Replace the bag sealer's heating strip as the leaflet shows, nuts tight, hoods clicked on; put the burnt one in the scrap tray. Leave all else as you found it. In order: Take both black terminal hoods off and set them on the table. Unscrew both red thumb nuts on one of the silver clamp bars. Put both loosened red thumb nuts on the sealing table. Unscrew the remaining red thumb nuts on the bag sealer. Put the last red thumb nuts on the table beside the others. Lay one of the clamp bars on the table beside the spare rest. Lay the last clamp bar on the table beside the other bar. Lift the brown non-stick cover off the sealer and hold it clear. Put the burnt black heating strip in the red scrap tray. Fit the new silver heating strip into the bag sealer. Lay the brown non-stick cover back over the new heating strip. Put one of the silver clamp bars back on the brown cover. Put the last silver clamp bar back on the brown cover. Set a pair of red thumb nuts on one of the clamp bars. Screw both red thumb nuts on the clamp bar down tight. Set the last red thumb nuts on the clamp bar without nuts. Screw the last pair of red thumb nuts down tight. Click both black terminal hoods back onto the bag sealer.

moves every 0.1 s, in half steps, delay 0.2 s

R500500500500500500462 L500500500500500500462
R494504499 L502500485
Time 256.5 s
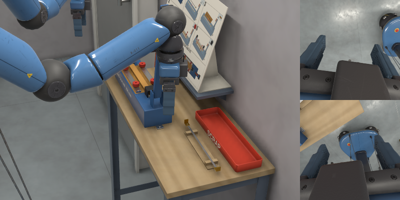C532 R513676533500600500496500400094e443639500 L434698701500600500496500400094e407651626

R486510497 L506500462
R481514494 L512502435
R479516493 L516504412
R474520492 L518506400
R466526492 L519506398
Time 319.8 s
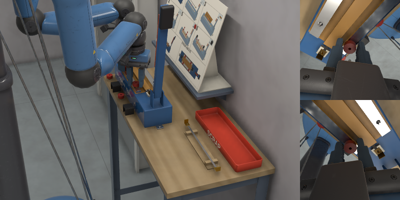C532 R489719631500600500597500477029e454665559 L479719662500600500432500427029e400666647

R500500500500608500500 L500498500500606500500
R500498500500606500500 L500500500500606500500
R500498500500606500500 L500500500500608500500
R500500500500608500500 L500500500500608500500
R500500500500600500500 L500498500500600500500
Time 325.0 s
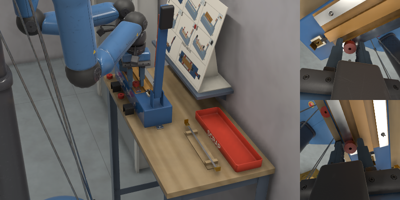C532 R489719631500600500600500508029e454665559 L479719661500600500457500410029e400666647

R500500500500606500500 L500498500500606500500
R500500500500606500500 L500500500501606498500
R500498500500608500500 L500500500501608498500
R500498500500608500500 L498500499500608500500
R500500500500606500500 L498500499500608500500
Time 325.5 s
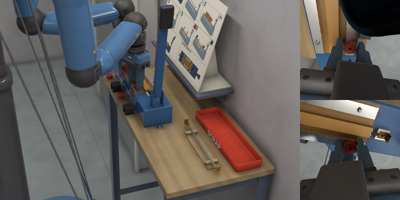C532 R489719631500600500567500426029e454665559 L479719661500600500402500479029e400666647

R498500499500606500500 L500500500500606500500
R500500500500600500500 L500500500500600500500
R500500500500562500500 L500498500500562500500
R500498500500522500500 L500498500500522500500
L500500500
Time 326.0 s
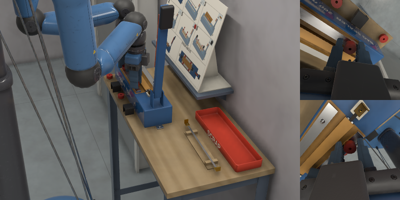C532 R489719631500600500464500407029e454665559 L479719661500600500437500578029e400666647

R500500500500500500484 L500500500500498500484
hold
L500500500500500500500
hold
hold
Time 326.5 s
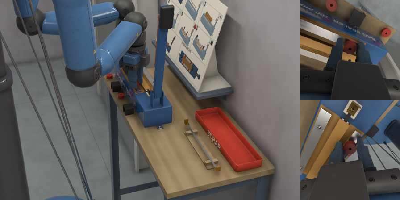C532 R489719631500600500455500411029e454665559 L479719661500600500444500583029e400666647

hold
R500500500500492500500 L500500500500492500500
R500500500500454500500 L500500500500454500500
R500500500500414500500 L500500500500414500500
R500500500500396500500 L500500500500398500500
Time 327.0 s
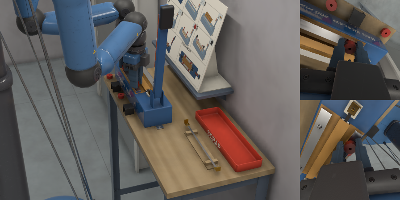C532 R489719631500600500457500410023e454665559 L479719661500600500443500582023e400666647

R500500500500394500500 L500500500500394500500
R500500500500394500500 L500500500500392500500
R500498500500392500500 L500500500500392500500
R500500500500392500500 L500500500500392500500
R498500499500392500500 L500500500500394500500
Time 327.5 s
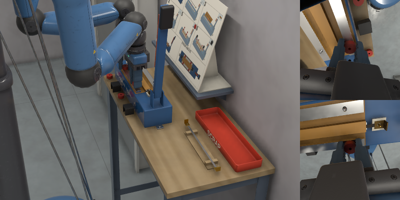C532 R489719631500600500546500411023e454665559 L479719661500600500400500504023e400666647

R498500499500392500500 L500500500500394500500
R500500500500394500500 L500500500500392500500
R500500500500394500500 L500500500500392500500
R500500500500392500500 L500500500500392500500
R500500500500392500500 L500500500500392500500
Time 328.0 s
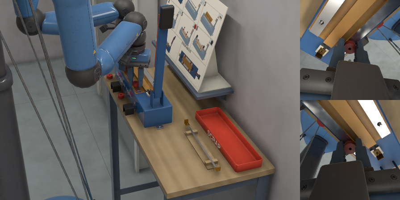C532 R489719631500600500600500493023e454665559 L479719661500600500444500417023e400666647

R500500500500392500500 L500500500500392500500
R500500500500394500500 L500500500500394500500
R500500500500394500500 L500500500500394500500
R500500500500392500500 L500500500500392500500
R500500500500400500510 L500500500500400500510
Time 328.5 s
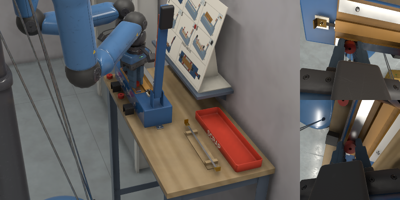C532 R489719631500600500559500581023e454665559 L479719661500600500541500409023e400666647

R500500500500438500506 L500500500500438500506
R500500500500478500500 L500500500500478500500
hold
R500498500500508500500 L500500500500508500500
R500498500500546500500 L498500499500546500500
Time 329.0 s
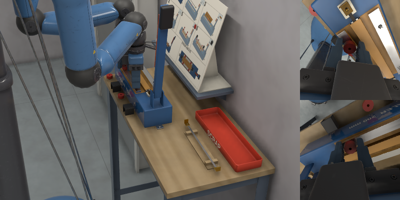C532 R489719631500600500494500600033e454665559 L479719661500600500590500456029e400666647

R500500500500586500500 L498498499500586500500
R498500499500604500500 L500498500500604500500
R498500499500606500500 L500500500500606500500
R500500500500606500500 L500500500500606500500
R500500500500608500500 L500500500500608500500
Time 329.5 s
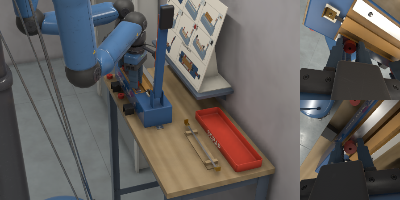C532 R489719631500600500546500589029e454665559 L479719661500600500554500416029e400666647

R500498500500608500500 L500500500500608500500
R500498500500606500500 L500500500500608500500
R500500500500606500500 L500498500500608500500
R500500500500608500500 L500498500500606500500
R500500500500608500500 L500500500500606500500
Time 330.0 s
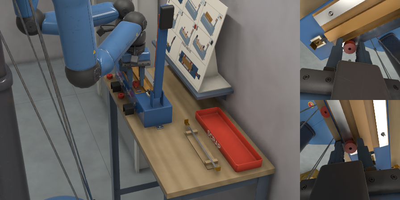C532 R489719631500600500600500508029e454665559 L479719661500600500457500410029e400666647

R500500500502606501500 L500500500501606498500
R500500500502606501500 L500500500501608498500
R500498500500608500500 L498500499500608500500
R500498500500608500500 L500500500500606500500
R500500500500606500500 L500500500500606500500
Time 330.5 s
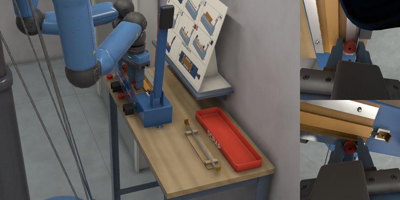C532 R489719631500600500559500419029e454665559 L479719662500600500401500489029e400666647

R500500500500606500500 L500500500500608500500
R500500500500600500500 L500498500500600500500
R500500500500562500500 L500498500500562500500
R500500500500522500500 L500500500501522498500
hold
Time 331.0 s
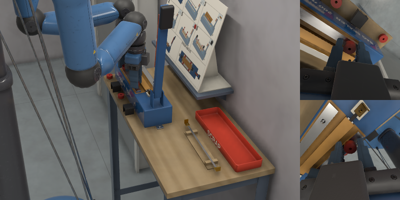C532 R489719631500600500473500404029e454665559 L479719661500600500430500572029e400666647

R498498499500500500484 L498500499500500500484
hold
R500500500
hold
hold
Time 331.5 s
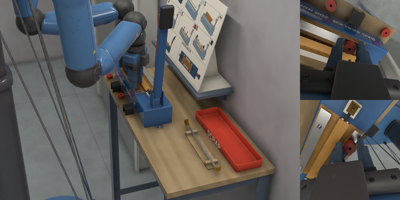C532 R489719631500600500455500411029e454665559 L479719661500600500445500584029e400666647

hold
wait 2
R500500500500454500500 L500498500500454500500
R500500500500410500500 L500498500500408500500
R500500500500394500500 L500498500500394500500
R500500500500392500500 L500498500500394500500
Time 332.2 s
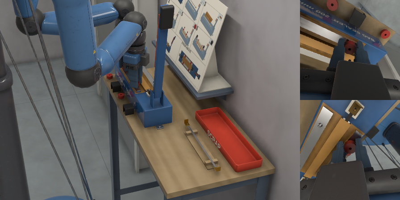C532 R489719631500600500468500405023e454665559 L479719661500600500434500575023e400666647

R500500500500392500500 L500498500500392500500
R500500500500394500500 L500498500500392500500
R500500500500394500500 L500498500500394500500
R500500500500392500500 L500498500500394500500
R500500500500392500500 L500498500500392500500
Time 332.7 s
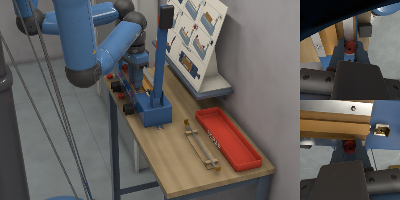C532 R489719631500600500563500422023e454665559 L479719661500600500401500483023e400666647

R500500500500394500500 L499498502500392500500
R500500500500394500500 L499498502500394500500
R500500500500392500500 L498498499500394500500
R500500500500392500500 L498498499500392500500
R500500500500392500500 L498498499500392500500
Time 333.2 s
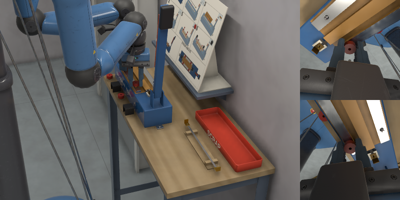C532 R489719631500600500600500503023e454665559 L479719661500600500453500412023e400666647

R500500500500392500500 L498498499500392500500
R500500500500392500500 L498498499500392500500
R500500500500394500500 L498498499500394500500
R498500499500402500510 L498498499500400500510
R498500499500438500506 L498498499500438500506
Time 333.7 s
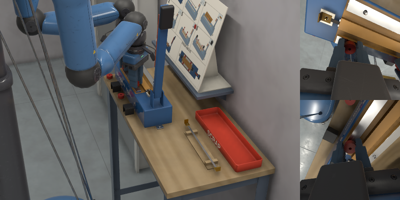C532 R489719631500600500540500591023e454665559 L479719662500600500559500419023e400666647

R498500499498478499500 L498498499500478500500
R500500500500496500500
R500498500500508500500 L499500497498508499500
R500498500500546500500 L500500500498546499500
R500500500500586500500 L500500500500586500500
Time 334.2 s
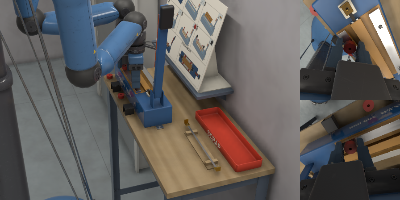C532 R489719631500600500494500600029e454665559 L479719662500600500590500456029e400666647

R500500500500604500500 L500500500500604500500
R500500500500606500500 L500500500500608500500
R500500500500606500500 L500500500500606500500
R500500500500608500500 L500500500500606500500
R500498500500608500500 L500500500500608500500
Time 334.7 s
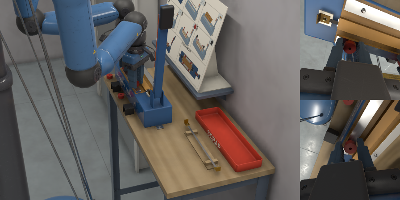C532 R489719631500600500555500584029e454665559 L479719661500600500545500411029e400666647

R500498500500606500500 L500498500500608500500
R500500500500606500500 L500498500500608500500
R498500499500608500500 L500500500501606498500
R498500499500608500500 L500500500501606498500
R500500500500608500500 L500500500500608500500
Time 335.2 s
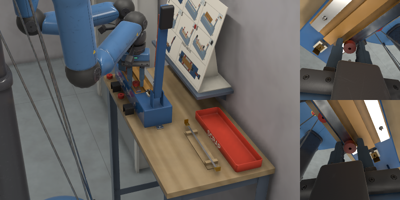C532 R489719631500600500599500487029e454665559 L479719661500600500439500420029e400666647

R500500500500606500500 L500500500500608500500
R500498500500606500500 L500500500500606500500
R500498500500608500500 L498500499500606500500
R500500500500608500500 L500498500500608500500
R500500500500606500500 L500498500500608500500
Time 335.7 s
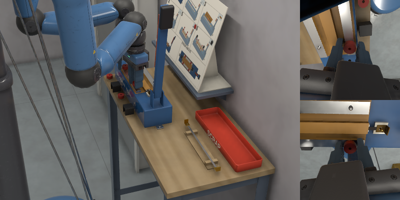C532 R489719631500600500541500409029e454665559 L479719662500600500400500509029e400666647

R500500500500598500500 L500500500500600500500
R500500500500562500500 L500500500500562500500
hold
hold
R500498500501500498484 L500500500500500500484
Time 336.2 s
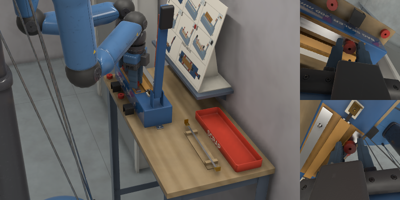C532 R489719631500600499457499410029e454665559 L479719662500600500444500583029e401666647

hold
hold
hold
hold
hold
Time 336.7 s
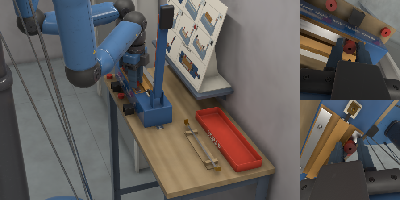C532 R489719631501600500455500410024e454665559 L479719662500600500445500583029e401666647

R500500500499492502500 L498500499501492498500
R500500500499456502500 L498500499501454498500
R500500500500416500500 L498500499500414500500
R500500500500396500500 L498500499500396500500
R500500500500392500500 L498500499500394500500
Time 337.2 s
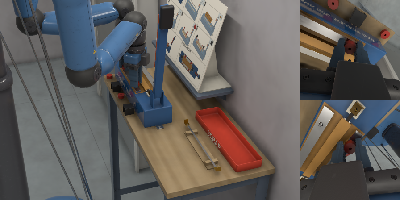C532 R489719631500600500469500405023e454665559 L479719662500600500433500574023e400666647

R498500499500392500500 L498500499500394500500
R498500499500394500500 L500500500500394500500
R498500499500394500500 L500500500498392499500
R498500499500392500500 L500500500498392499500
R498500499500392500500 L500500500500394500500
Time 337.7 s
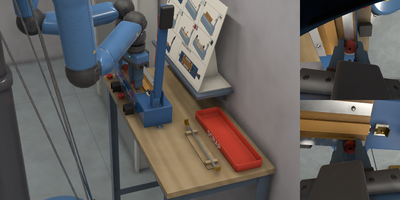C532 R489719631500600500563500422023e454665559 L479719662500600500401500484023e400666647

R498500499500394500500 L500500500500394500500
R498500499500394500500 L500500500500392500500
R498500499500392500500 L500500500500392500500
R500500500500392500500 L500500500500392500500
R500500500500392500500 L500500500500392500500
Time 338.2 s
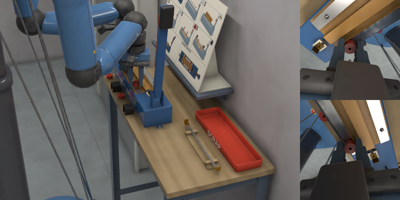C532 R489718631500600500599500513023e454665559 L479719662500600500462500407023e400666647

R501500498500392500500 L500500500500392500500
R501500498500392500500 L500500500500394500500
R501500498500394500500 L500500500500394500500
R500500500500400500510 L500500500500400500510
R500500500500438500506 L500500500500438500506
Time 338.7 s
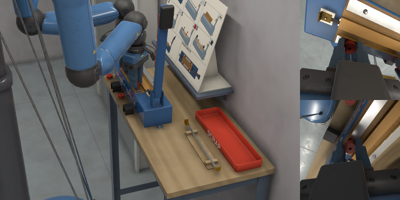C532 R489718631500600500541500591023e454665559 L479719661500600500559500419023e400666647

L500500500500478500500
hold
R500500500500500500500
hold
hold
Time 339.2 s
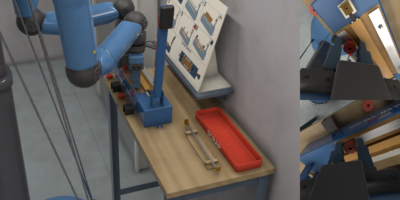C532 R489719631500600500494500600029e454665559 L479719661500600500590500456030e400666647

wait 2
R500500500500546500500 L500498500500546500500
R500500500500590500500 L500498500500590500500
R500500500500606500500 L500500500500606500500
R500498500500606500500 L500500500500606500500
R500498500500606500500 L500500500500606500500
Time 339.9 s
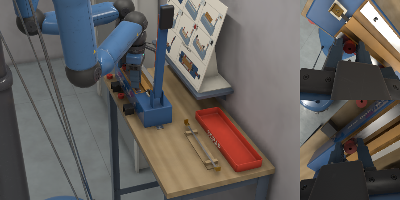C532 R489719631499600500527500596029e454665559 L479719661500600500570500429029e400666647

R498500499500608500500 L500500500500608500500
R498500499500608500500 L500500500500608500500
R500500500500606500500 L500498500500606500500
R500500500500606500500 L498498499500606500500
R500500500500608500500 L500500500500608500500
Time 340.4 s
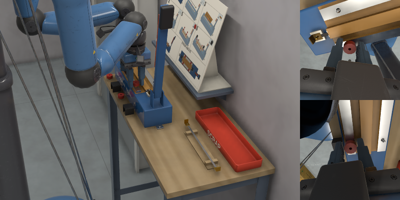C532 R489719631500600501596500527029e454665559 L479719661500600500476500403029e401666647

R500500500499608502500 L500500500500608500500
R500500500499606502500 L500500500500606500500
R500498500500606500500 L500500500500606500500
R500498500500608500500 L500500500500608500500
R500500500500608500500 L500500500501608498500
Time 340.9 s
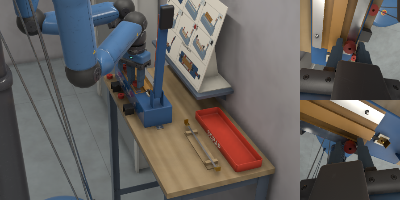C532 R489719631500600500574500433029e454665559 L479719661500600500405500469029e401666647

R500500500500608500500 L498500499500608500500
R500500500500606500500 L498498499500606500500
R500498500500598500500 L500498500500598500500
R500498500500562500500 L500500500500562500500
hold
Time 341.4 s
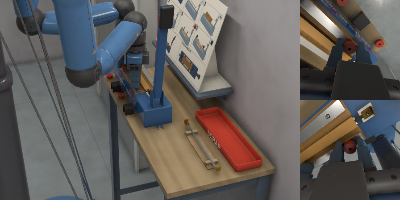C532 R489719631500600500481500402029e454665559 L479719661500600500424500565029e400666647

hold
R500500500500500500484 L500500500500500500484
hold
hold
hold
hold
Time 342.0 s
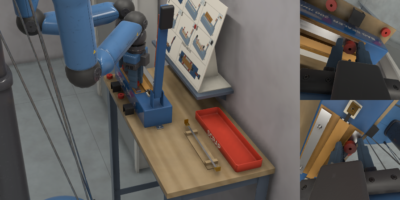C532 R489719631500600500455500411029e454665559 L479719661500600500445500583029e400666647

hold
R498500499500492500500 L500498500500492500500
R498500499500454500500 L500498500500454500500
R498500499500414500500 L500498500500414500500
R498500499500396500500 L500498500500398500500
